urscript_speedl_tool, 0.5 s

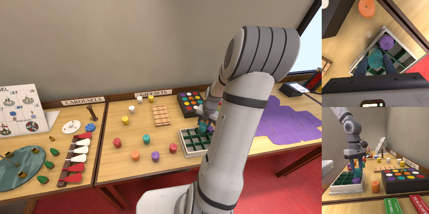R 245 609 484, 0 100 -1, 81 0 -58, 41. Base. Camera 705, 0 69 72, 100 0 0

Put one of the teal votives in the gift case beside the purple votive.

speedl(in_tool([0.001, 0.000, 0.060, 0.00, 0.00, 0.00]), a=5)
rq_move(167)
set_base([0.000, 0.000, 0.000])
